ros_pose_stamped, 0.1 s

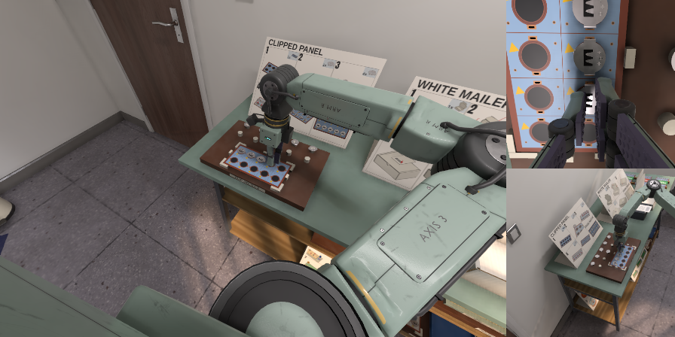R 647 121 55, 0 0 -100, 99 -16 0, 8. Base. Camera 228 27 517, 60 23 -77, 35 -94 0
pose: {position: {x: 0.6470, y: 0.1211, z: 0.0548}, orientation: {x: 0.762, y: 0.648, z: 0.000, w: 0.001}}
gripper: {position: 0.0078}
base: {forward: 0.0000, left: 0.0000, turn_left: 0.000}

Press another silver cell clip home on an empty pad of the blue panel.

pose: {position: {x: 0.6470, y: 0.1211, z: 0.0438}, orientation: {x: 0.762, y: 0.648, z: 0.000, w: 0.001}}
gripper: {position: 0.0089}
base: {forward: -0.0001, left: 0.0000, turn_left: 0.000}
